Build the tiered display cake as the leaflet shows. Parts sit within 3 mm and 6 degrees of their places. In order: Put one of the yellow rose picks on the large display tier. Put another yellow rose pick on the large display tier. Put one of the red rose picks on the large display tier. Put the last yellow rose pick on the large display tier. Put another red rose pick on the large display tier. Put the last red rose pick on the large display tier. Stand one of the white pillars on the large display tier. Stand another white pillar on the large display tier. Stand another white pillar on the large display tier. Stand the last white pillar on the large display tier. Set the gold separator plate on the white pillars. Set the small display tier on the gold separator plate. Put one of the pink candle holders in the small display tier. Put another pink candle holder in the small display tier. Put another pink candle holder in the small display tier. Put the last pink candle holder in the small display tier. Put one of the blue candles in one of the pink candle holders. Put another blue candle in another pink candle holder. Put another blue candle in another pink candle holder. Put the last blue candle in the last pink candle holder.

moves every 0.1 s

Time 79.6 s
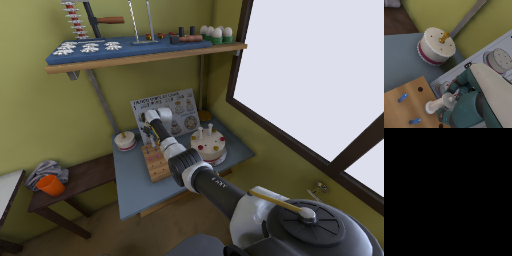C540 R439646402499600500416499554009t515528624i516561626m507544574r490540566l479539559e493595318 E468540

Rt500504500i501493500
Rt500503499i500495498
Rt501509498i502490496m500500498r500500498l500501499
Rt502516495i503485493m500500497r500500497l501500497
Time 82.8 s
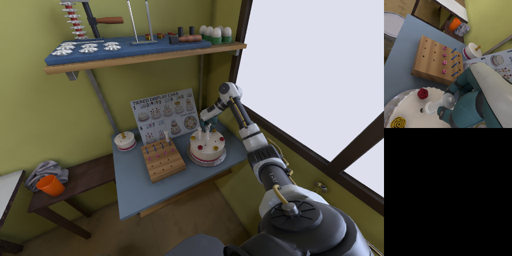C540 R516620390499600499401499487006t515530624i516558625m507545563r490543556l478542551e558597324 E468540

R498502498
R498504498
R499504499
R499504499
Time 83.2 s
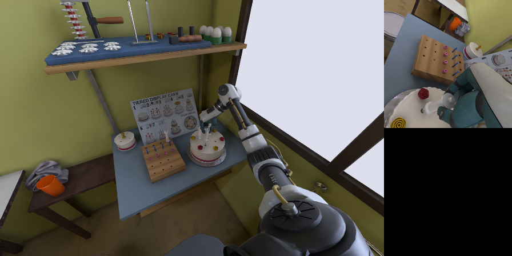C540 R516622390499600499401499487006t515530624i516558625m507545563r490543556l478542550e558598324 E468540

R499504498
R500505498
R500504498
R500504498
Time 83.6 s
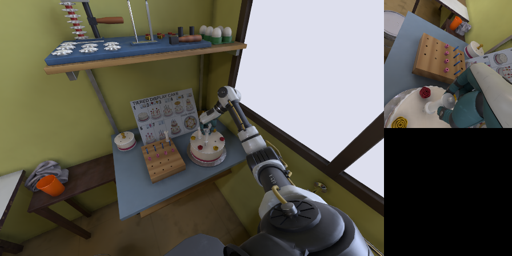C540 R516624390499600499401499487006t515530624i516558625m507545563r490543556l478542551e558599323 E468540

R500504499
R500504499
R499503498
R499503498500500500500
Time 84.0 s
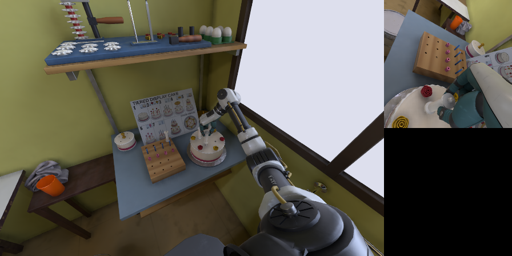C540 R516626390499600499401498487006t515530624i516558625m507545563r490543556l478542551e558600323 E468540

R500504498
R500504498
R500504498
R499504499
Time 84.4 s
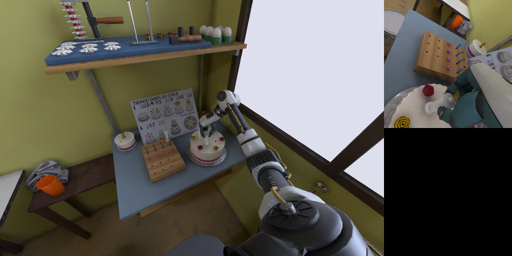C540 R516629390499600499401498487006t515530624i516558625m507545563r490543556l478542550e558601322 E468540

R499504499
R499504499
R500503498
R500502498
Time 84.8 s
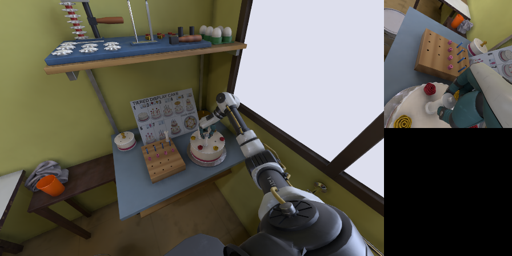C540 R516632390499600499401498487006t515530624i516558625m507545563r490543556l478542551e557602322 E468540

hold
hold
hold
Rt501511497i502489496
Rt500503499i500497499
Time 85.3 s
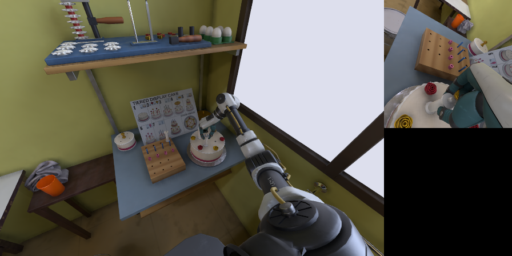C540 R516632390499600499401498487006t515530624i516558625m507545563r490543556l478542550e557602322 E468540

Rt500498500i500501500
Rt500496500i499503500
Rt500494500i499509500m500500501r500499501l500500501
Rt500487500i499517499m500498504r500498504l500498504
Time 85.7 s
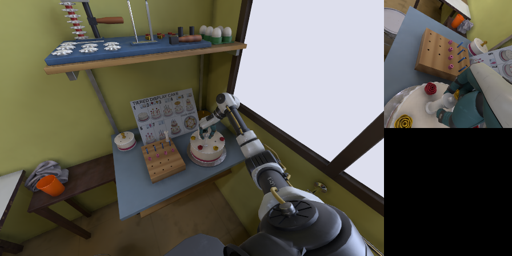C540 R516632390499600499401498487015t515525624i515564626m507545564r490542556l478542551e557602322 E468540

Rt500492501i500513500m500497505r500499503l501497504
Rt500497500i500507500m499500506r500499506l500499504
Rt500501500i500501500m499500506l500500502
Rm500501505l500500502
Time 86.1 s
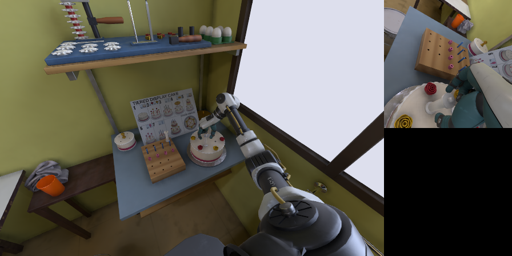C540 R516632390499600499401498487025t515519624i515575625m506543571r490541563l478540556e557602322 E468540

R499495498m500500504r500500502
R499485498r500500502l501500502
R498475499500501500500r500500502
R491471502500503500500l500500502
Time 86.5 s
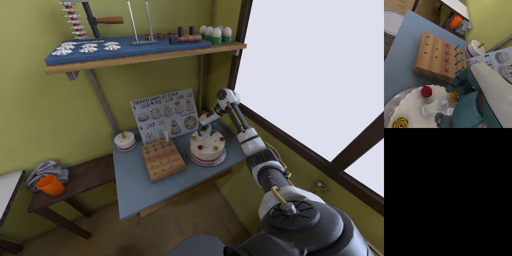C540 R515625390498600499401498488025t515519624i515575625m506544574r490541565l479540558e557600323 E468540

R480475506500507500500r500499501
R463488512500513500500
R449502518500517500500l501500501
R440511522500520500500
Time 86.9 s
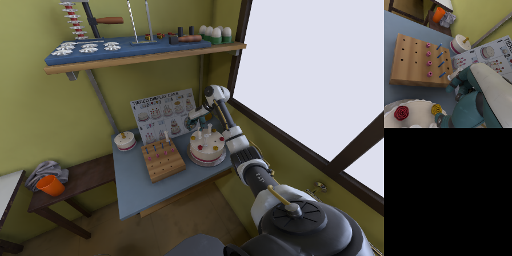C540 R499623397498600499400498508025t515519624i515575625m506544574r490540566l479539559e544601326 E468540

R436514523501521500500
R434515524501522499500
R436514523501522499500
R440513521501521499500
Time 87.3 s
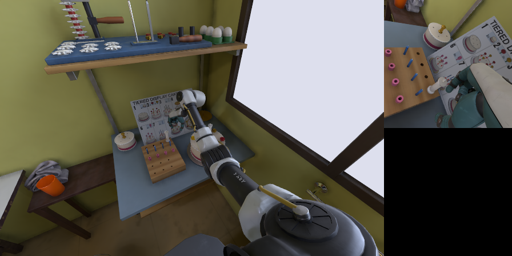C540 R472629407498600499408499538025t515519624i515575625m506544574r490540566l479540559e519600326 E468540

R449513518502519500500
R464512513502514500500
R479511507502508500500
R491506502
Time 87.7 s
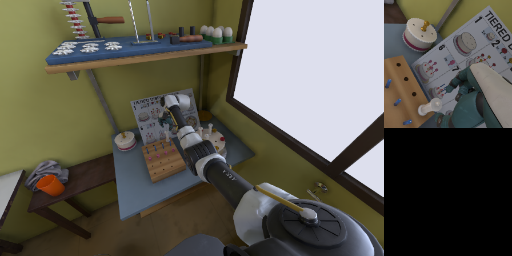C540 R459634412498600500415498553025t515519624i515575625m506544574r490540566l479540559e505593326 E468540

R498501499501501500500
hold
R500499498
hold
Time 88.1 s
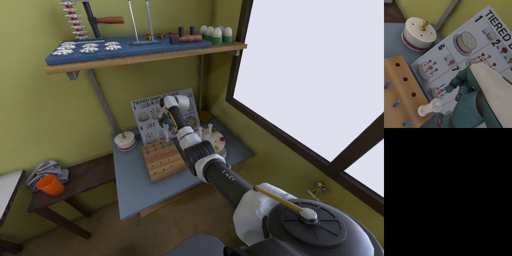C540 R459635412498600501416498554025t515519624i515575625m506544574r490540566l479540559e504593325 E468540

hold
hold
R500499499
hold
hold
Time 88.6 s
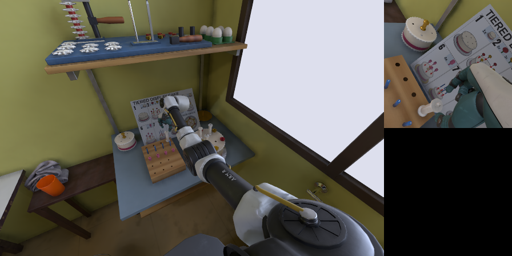C540 R459635413498600501416498554025t515519624i515575625m506544574r490540566l479540559e504593325 E468540

hold
R500515497500501499500t500505500i500496500
R500531497
R500528496i500496500
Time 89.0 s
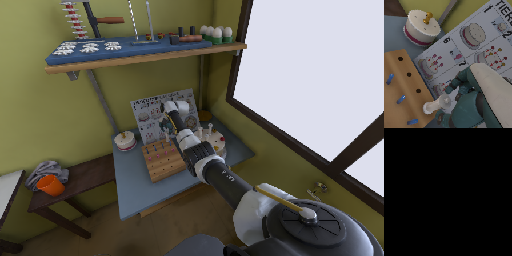C540 R459644412499600500416499554019t515523624i515572625m506544574r490540566l479540559e504594325 E468540

R499511498t500504500i500496500
R499502498i500496500
Rt500503500i500496500
Rt500504500i500496500
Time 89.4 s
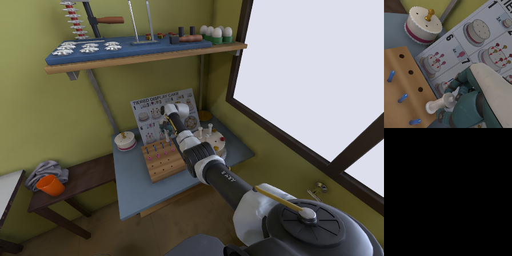C540 R459646412499600501416499554013t515527624i515567625m506544574r490540566l479540559e504594325 E468540

Ri500496500
Rt500504500i500496500
R500498499t500504500i500496500
Ri500496500
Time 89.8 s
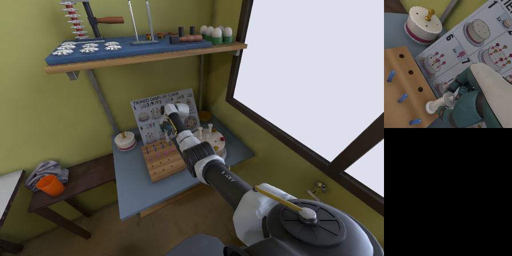C540 R459646412499600501416499554007t515531624i516563625m506544574r490540566l479540559e504594325 E468540

Rt499504500i500495500
Rt500502499i500497499
R500496498t501509497i501492497m500500498r500501498l500500499
R500487498t502515495i503486495m500500497r500500497l500500497
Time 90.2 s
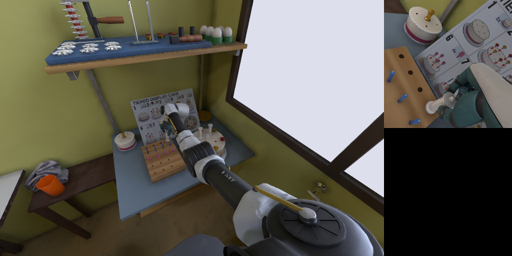C540 R459645412499600501416499554005t515532624i515561625m506544574r490540566l479540559e504594325 E468540

R500476498t502517494i503485494m500500497r500500497
R500471498i502484495m500500497r500500497l501500497
R501472497t502516495m500500497r500500497
R508474496500497500500m500500497r500500497l501501498
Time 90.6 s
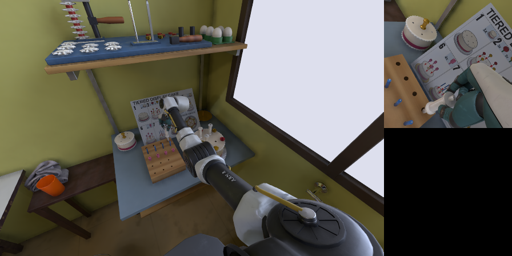C540 R459634412499600501416499554004t515533624i515561625m506544569r490540561l479540555e504594325 E468540

R518475493500493500500i503484494m500500497r500500497l500500498
R532470490500488500500
R544462486499485500500m500500497r500501497l500500498
R551456484499483500500
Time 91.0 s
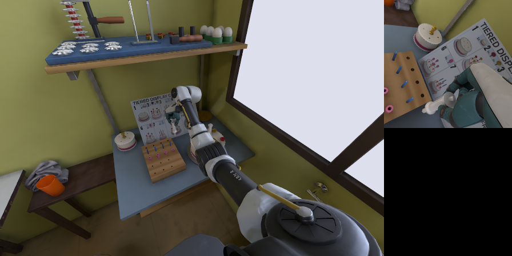C540 R474621408499600501408499539004t515533624i516560625m506544566r491540558l479540553e514597327 E468540

R553454482500482500500m500500497l500501498
R554453482500483500500
R555455482499485500500m500501498r499501499l500501499
R555464484499487500500
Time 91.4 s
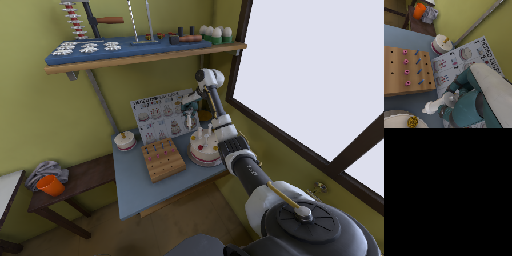C540 R496603401499600501401499516004t515533624i516560625m506545563r490541557l478541551e533593331 E468540

R556477486499488500500
R556501489499488500500r500502499
R556522492499488500500
R551536496499488500500
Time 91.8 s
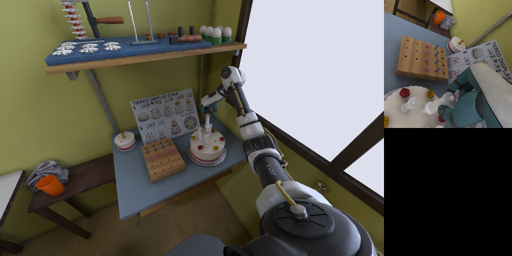C540 R517605398499600500400499501004t515533624i516560625m506545563r490543556l478541551e553590330 E468540

R543538498499489500500
R529532498500492500500
R516521498500495500500
R507510498
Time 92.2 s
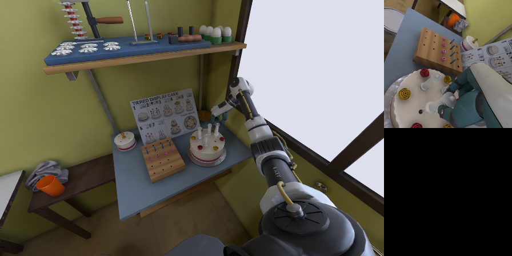C540 R531619398499600499401499488004t515533624i516560625m506545563r490543556l478541551e560590327 E468540

hold
hold
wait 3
R499497498
hold
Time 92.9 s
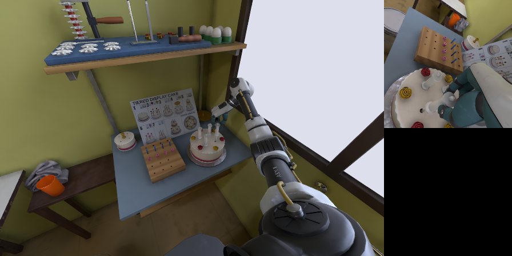C540 R531619398499600499401499488004t515533624i516560625m506545563r490543556l478541551e560590328 E468540

hold
hold
R500499498
R501501498500500502500
R502503498500500503500
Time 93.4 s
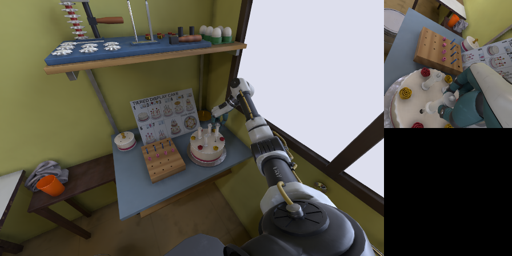C540 R531620398497600499401497488004t515533624i516560625m506545563r490543556l478541551e560591327 E468540

R502504498
R501504498501500501500t503516495
R499504498
R499504498
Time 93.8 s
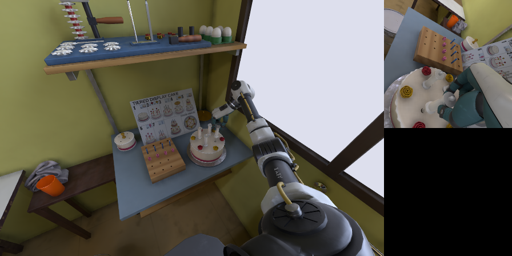C540 R531623398496600500401496488004t516533624i516560625m506545563r490543556l478541551e561591327 E468540

R499504498
R500504498
R500504498
R500504498
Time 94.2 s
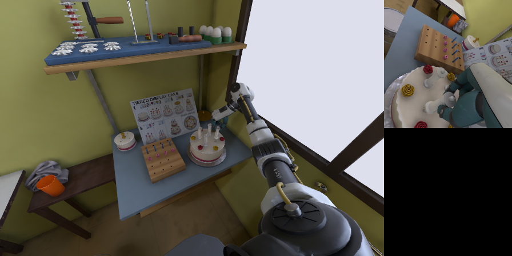C540 R532625398496600500401496488004t516533624i516560625m506545563r490543556l478541551e561592326 E468540

R499504498
R499504498
R499504498
R500503498
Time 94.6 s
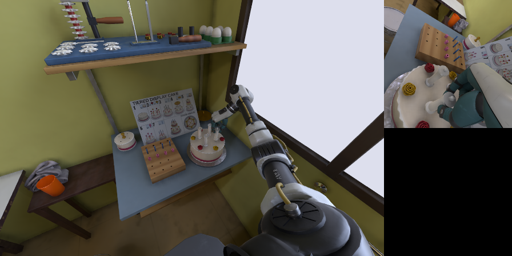C540 R531628398496600500401496488004t516533624i516560625m506545563r490543556l478541551e561593326 E468540

R500503498
R500504498
R500504498
R500504498
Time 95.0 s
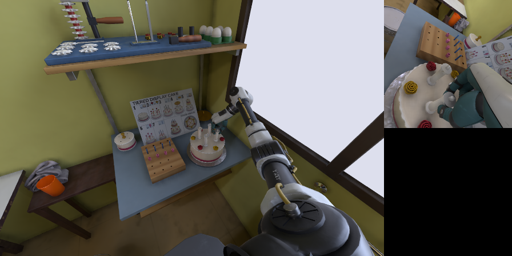C540 R532630398496600500401496488004t516533624i516560625m506545563r490543556l478541551e561594326 E468540

R500504498500500500500
R499503498
R499501498
hold
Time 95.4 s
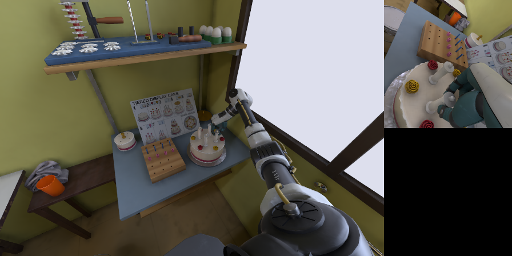C540 R531632398496600500401496488004t516533624i516560625m506545563r490543556l478541551e560594325 E468540

hold
Rt502515495i501487495
Rt501507498i501494498
Rt500499500i501500500
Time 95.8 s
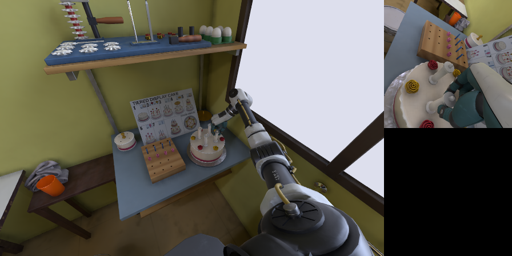C540 R531632398496600500401496488005t516533624i516561625m506545563r490543556l478541551e560594325 E468540

Rt500497500i500502500
Rt500495500i500504500
Rt500488500i500513500m500500502r500499502l500499502
Ri499512500m500499507r500498506l500498505
